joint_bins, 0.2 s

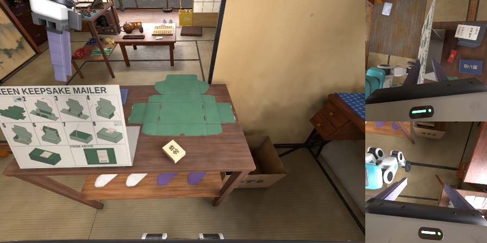R joints 119 18 54 119 53 97 32, 56 -521 1078, 0 0 -100, 0 -100 0, 128. L joints 118 24 -120 52 110 -116 -56, 515 338 1050, -32 30 -90, 93 30 -22, 40. Torso joints 311. Base. Head 0 50. Camera 147 0 1276, 64 0 -77, 0 -100 0

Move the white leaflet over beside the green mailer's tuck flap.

128 128 128 128 128 128 128 255 128 129 118 127 122 132 95 79 128 128 128 128 128 128
